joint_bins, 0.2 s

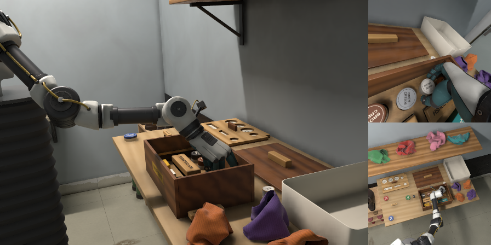R joints 25 38 56 12 -54 56, 495 -637 49, 17 9 -98, 43 -90 -1, 51, tips 15 13 124, 24 80 125, 6 80 125, -10 40 62, -22 40 57. Torso joints 378. Base. Camera -71 -1401 476, 49 83 -27, 85 -52 -6

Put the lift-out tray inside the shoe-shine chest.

126 133 141 132 117 130 137 128 128 128 128 128 128 128 128 128 128 128 129 128 128 129 128 128 128 128
